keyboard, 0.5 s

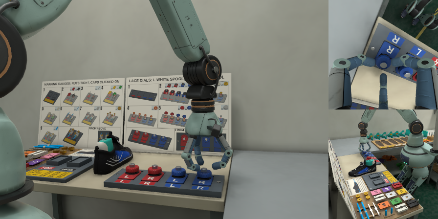R 97 221 652, 0 100 0, -94 0 34, 40, tips 0 -28 132, 24 14 132, -24 14 133. Base. Camera 265, 0 10 100, 100 4 0

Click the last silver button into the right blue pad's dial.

> a3 r80 s8
